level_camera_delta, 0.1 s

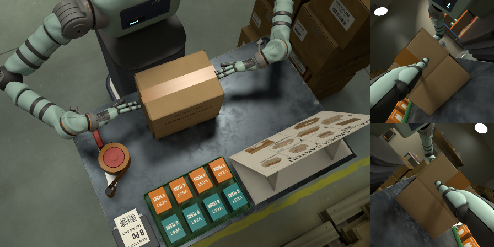R -200 1217 512, 42 89 17, 82 -46 35, 25, tips 47 87 63, 22 120 82, 3 129 86. L 196 1217 679, -42 89 -17, 82 46 35, 25, tips 46 -87 62, 22 -120 82, 4 -129 86. Base. Camera 2092, 2 93 37, 100 -2 0

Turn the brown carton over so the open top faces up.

R506501502500500499501t499500500i500500500m500500500 L495501497499500500501t501501500i500500500m500500500 B500500500
